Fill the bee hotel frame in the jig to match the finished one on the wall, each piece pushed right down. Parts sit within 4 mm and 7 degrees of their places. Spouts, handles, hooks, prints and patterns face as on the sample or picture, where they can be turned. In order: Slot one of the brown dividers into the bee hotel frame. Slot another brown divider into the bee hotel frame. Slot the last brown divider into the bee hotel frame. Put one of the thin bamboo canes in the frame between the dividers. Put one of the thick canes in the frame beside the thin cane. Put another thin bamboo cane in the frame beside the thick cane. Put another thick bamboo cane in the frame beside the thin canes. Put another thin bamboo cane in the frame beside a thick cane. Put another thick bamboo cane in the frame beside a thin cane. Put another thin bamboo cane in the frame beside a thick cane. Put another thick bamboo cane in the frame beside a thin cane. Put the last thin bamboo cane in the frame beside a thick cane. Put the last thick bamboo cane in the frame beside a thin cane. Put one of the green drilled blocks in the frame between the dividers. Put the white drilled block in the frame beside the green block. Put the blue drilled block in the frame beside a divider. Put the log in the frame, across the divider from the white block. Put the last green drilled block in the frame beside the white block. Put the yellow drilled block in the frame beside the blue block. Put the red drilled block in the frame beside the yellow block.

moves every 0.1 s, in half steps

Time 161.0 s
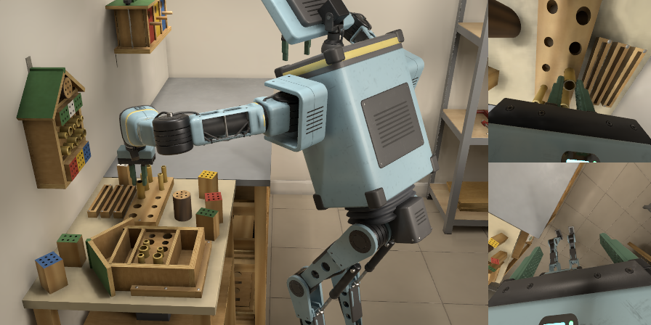C527 R548629716500600500572500569110e607609749 L413703612500600500400500505023e453632549

L500468500
L503440497
L505416488
L511410465
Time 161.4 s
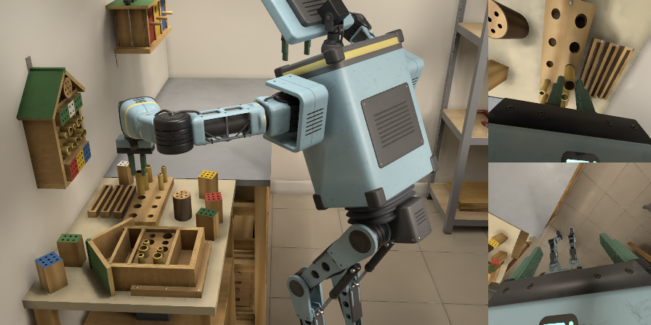C527 R547629716500600500572500569110e607609749 L413694612500600500400500505023e454630546

L520418443
L528436421
L531454408501498498500
L535472401
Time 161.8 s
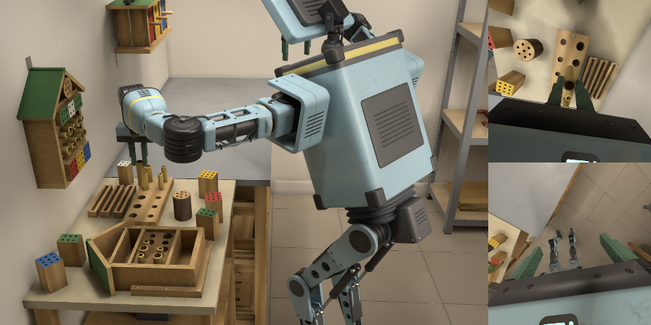C527 R548629716500600500572500569110e607609749 L418678598500600500400499505023e463629532

L536482399
L536488396
L536494396e573520433
L536498396e575524440
